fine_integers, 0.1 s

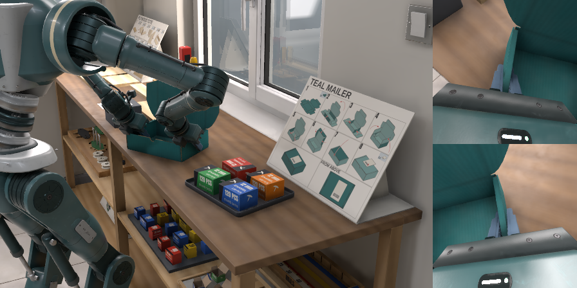R 486 -202 24, 68 3 -73, 6 -100 1, 11. L 468 12 22, 66 4 -75, 7 -100 1, 9. Base. Camera -820 -1225 669, 76 55 -36, 58 -81 -1
48559,-20216,2414,-29066,-839,-11515,1069,46776,1186,2168,-29218,-1001,-11058,895,0,0,0

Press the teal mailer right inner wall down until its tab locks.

48632,-20151,610,-29085,-892,-11647,914,46755,1363,1044,-29036,-1066,-11485,438,-1,4,2
